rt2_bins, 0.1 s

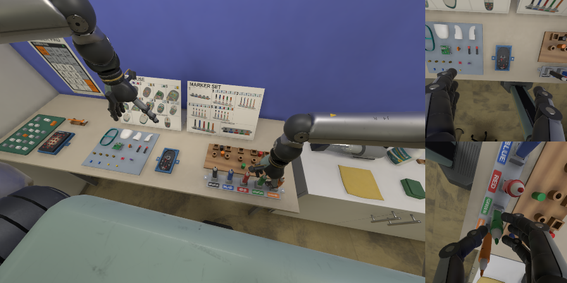R 399 -156 119, 0 -1 -100, 89 45 -1, 34, tips 0 -24 145, 23 17 146, 0 28 147, -23 16 146. L 447 378 329, 0 0 -100, 0 -100 0, 126, tips 0 76 145, 23 -74 147, 0 -74 147, -23 -74 147. Base. Camera 126 16 706, 57 12 -81, 21 -98 0

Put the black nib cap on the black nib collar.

0 128 128 128 128 128 128 189 128 128 128 128 128 128 128 128 128 128 129 128 128 128 128 128 128 128 0 128 128 128 128 128 128 128 128 128 128 128 128 128 128 128
